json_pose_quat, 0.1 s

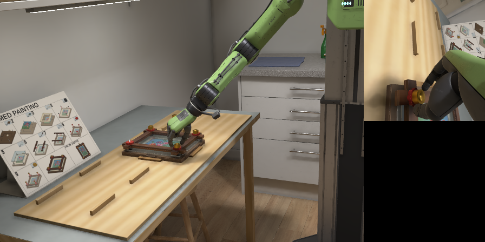R 356 -582 81, -24 -34 -91, 82 -58 0, 16, tips 14 25 124, 15 68 125, 7 44 68, -10 40 61. Base. Camera 1692 152 648, -84 -45 -30, -45 89 -7
{"arm": {"position": [0.356, -0.582, 0.081], "rotation": [0.098, 0.869, 0.448, -0.187], "gripper": 0.016, "thumb": [0.014, 0.025, 0.124], "index": [0.015, 0.068, 0.125], "middle": [0.007, 0.044, 0.068], "ring": [-0.010, 0.040, 0.061]}, "base": [0.000, 0.000, 0.000]}

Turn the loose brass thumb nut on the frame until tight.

{"arm": {"position": [0.355, -0.581, 0.080], "rotation": [0.179, 0.726, 0.632, -0.204], "gripper": 0.015, "thumb": [0.015, 0.026, 0.124], "middle": [0.007, 0.043, 0.072], "ring": [-0.010, 0.040, 0.065]}}
